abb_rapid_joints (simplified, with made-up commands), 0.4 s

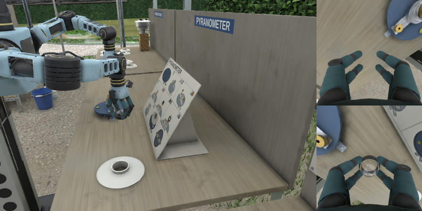R joints 87 46 -98 106 -94 81 -72, 452 -165 66, -1 0 -100, 69 -73 0, 29, tips 19 -22 130, 19 24 131, -19 24 131, -19 -23 131. L joints 117 48 -119 107 -75 77 -87, 463 200 148, 0 0 -100, -76 -65 0, 30, tips 19 24 131, 19 -23 131, -19 -23 131, -19 23 131. Torso joints 723. Base. Camera 369 -1072 498, 25 88 -41, 96 -28 -3
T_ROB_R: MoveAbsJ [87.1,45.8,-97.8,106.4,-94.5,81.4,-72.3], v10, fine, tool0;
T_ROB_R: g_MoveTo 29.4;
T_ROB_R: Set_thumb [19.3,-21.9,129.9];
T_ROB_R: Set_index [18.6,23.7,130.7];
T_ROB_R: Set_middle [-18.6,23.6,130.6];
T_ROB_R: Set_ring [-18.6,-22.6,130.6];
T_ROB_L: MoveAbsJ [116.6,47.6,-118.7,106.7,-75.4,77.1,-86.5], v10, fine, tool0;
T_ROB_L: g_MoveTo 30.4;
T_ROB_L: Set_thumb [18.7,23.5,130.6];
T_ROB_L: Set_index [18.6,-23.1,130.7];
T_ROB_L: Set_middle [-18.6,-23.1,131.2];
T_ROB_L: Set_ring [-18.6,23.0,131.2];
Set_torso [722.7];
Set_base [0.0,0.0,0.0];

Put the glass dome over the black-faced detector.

T_ROB_R: MoveAbsJ [91.9,37.0,-93.2,105.4,-88.5,88.4,-104.6], v200, fine, tool0;
T_ROB_R: g_MoveTo 13.9;
T_ROB_R: Set_thumb [18.2,2.1,119.9];
T_ROB_R: Set_index [18.6,-14.5,110.6];
T_ROB_R: Set_middle [-18.6,-13.6,110.5];
T_ROB_R: Set_ring [-18.6,14.5,111.6];
T_ROB_L: g_MoveTo 30.6;
T_ROB_L: Set_thumb [18.6,22.8,130.6];
T_ROB_L: Set_index [18.6,-22.8,130.7];
T_ROB_L: Set_middle [-18.6,-23.4,131.3];
T_ROB_L: Set_ring [-18.6,23.4,131.2];
